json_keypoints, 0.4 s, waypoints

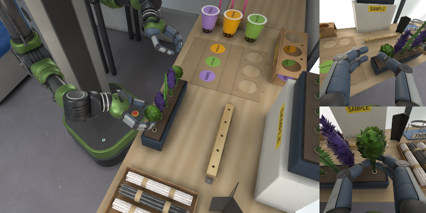R 591 -113 899, 86 37 -36, 40 -92 0, 7, tips 0 -12 144, 12 12 146, -12 12 146. L 461 148 955, 93 -6 -37, -6 -100 0, 20, tips 0 19 145, 12 -18 147, -12 -18 147. Base. Camera 901 -387 1524, -42 43 -80, 73 68 -3
{"right": {"points": [488.6, -156.8, 942.0, 586.1, -100.4, 898.6, 596.6, -124.8, 898.6], "thumb": [0.0, -11.6, 144.5], "index": [11.5, 12.2, 145.9], "middle": [-11.5, 12.0, 146.3]}, "left": {"points": [349.8, 155.5, 1000.1, 459.5, 128.1, 955.3, 462.1, 168.4, 955.2], "thumb": [0.0, 19.4, 145.3], "index": [11.5, -18.3, 146.8], "middle": [-11.5, -17.9, 146.6]}, "base": [0.0, 0.0, 0.000]}

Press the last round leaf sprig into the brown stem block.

{"right": {"points": [488.7, -159.3, 936.6, 586.8, -105.0, 892.7, 594.9, -123.3, 892.7], "thumb": [0.0, -1.3, 139.4], "index": [11.5, 2.7, 142.2], "middle": [-11.5, 1.0, 141.3]}, "left": {"points": [350.6, 155.8, 1000.1, 460.4, 128.2, 955.3, 463.0, 168.9, 955.2], "thumb": [0.0, 19.6, 145.4], "index": [11.5, -17.7, 146.8], "middle": [-11.5, -17.4, 147.0]}, "base": [-0.3, 0.0, 0.000]}
